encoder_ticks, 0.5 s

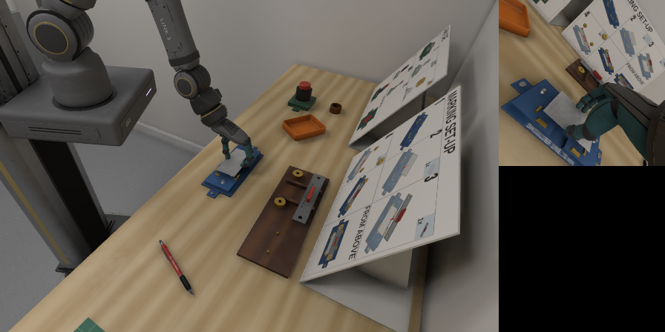R joints -7 31 -16 131 12 -17 7, 455 -77 42, 1 -1 -100, 92 -40 1, 34, tips 12 14 104, 18 60 105, 4 61 105. Torso joints 581. Camera 512 -654 539, -3 74 -67, 100 8 4
1974,2404,1870,3534,2183,1851,2124,34,12,14,104,18,60,105,4,61,105,581

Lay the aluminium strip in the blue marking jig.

1978,2437,1883,3534,2184,1820,2135,19,13,20,103,17,59,105,4,62,105,581
